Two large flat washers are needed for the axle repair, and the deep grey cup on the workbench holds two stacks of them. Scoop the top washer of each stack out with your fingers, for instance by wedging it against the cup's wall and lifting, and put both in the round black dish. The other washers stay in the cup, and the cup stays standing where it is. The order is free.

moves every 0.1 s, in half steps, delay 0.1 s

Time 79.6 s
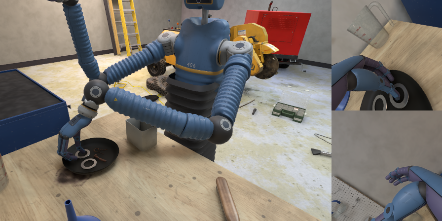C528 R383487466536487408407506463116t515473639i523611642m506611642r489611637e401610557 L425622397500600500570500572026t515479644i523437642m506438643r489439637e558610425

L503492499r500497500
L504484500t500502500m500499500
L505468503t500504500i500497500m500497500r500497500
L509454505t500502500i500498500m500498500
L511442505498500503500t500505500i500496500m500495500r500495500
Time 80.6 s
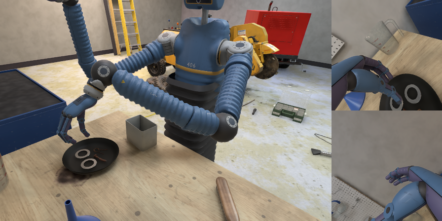C528 R383487466536487408407506463116t515473639i523611642m506611642r489611637e401610557 L432600397493600493571510570042t514487644i523430642m506430642r489430637e566603419

L587452476493502507500t500505499i500496500m500495500r500495500
L591460474492502509500t500502500i500499500m500498500r500499500
L594462473492500509500t500504499i500496500m500496500r500496500
L593462475493500507500t500502500i500499500m500499500r500499500e585500484
L591462474493500507500t500505499i500496500m500496500r500496500e586496487
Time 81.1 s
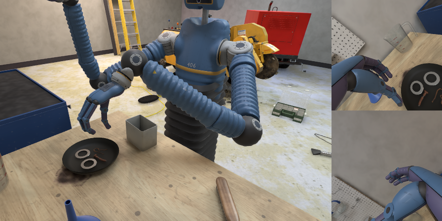C528 R383487466536487407407506463116t515473639i523611642m506611642r489611637e401611557 L455588389485598485570521568052t514491644i523425642m506425642r489424637e588604413

L592462472492500509500t500502500i500499500m500499500r500499500e588498490
L593462475492502509500t500504499i500496500m500496500r500496500
L590464475493502507500t500502500i500499500m500499500r500499500
L578468480494500506500t501505499i500496500m500496500r500496500
L562474484494500506500t501507499i500493500m500493500r500493500
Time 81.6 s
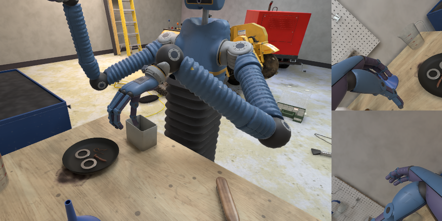C528 R383487466536487408407506463116t515473639i523611642m506611642r489611637e401611557 L478579382477595478568532566060t514496643i523422642m506421642r489421637e612603412

L534486490t500509498i500491500m500491500r500491500
L510492499
hold
hold
Lt500501500
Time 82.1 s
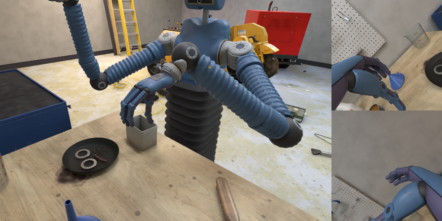C528 R383487466536487407407506463116t515473639i523611642m506611642r489611637e401611557 L484577380475594476568534565077t515504642i523412642m506412642r489411637e616603412

hold
R502496504
L500496504
hold
hold
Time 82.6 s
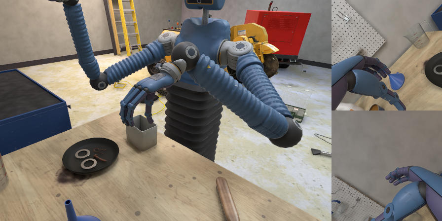C528 R383487466536487407407506463116t515473639i523611642m506611642r489611637e401611557 L484577380475594476568534565078t515505642i523412642m506412642r489411637e616603412

hold
hold
hold
hold
hold
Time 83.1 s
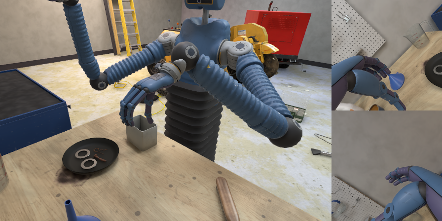C528 R383487466536487407407506463116t515473639i523611642m506611642r489611637e401611557 L484577380475594476568534565078t515505642i523412642m506412642r489411637e616603412

hold
L501496503
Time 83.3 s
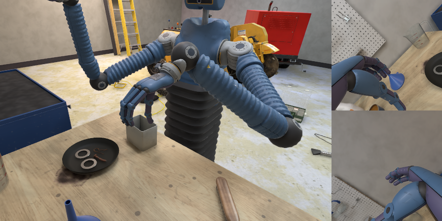C528 R383487466536487407407506463116t515473639i523611642m506611642r489611637e401611557 L484577380475594476568534565078t515505642i523412642m506412642r489411637e616603412

done
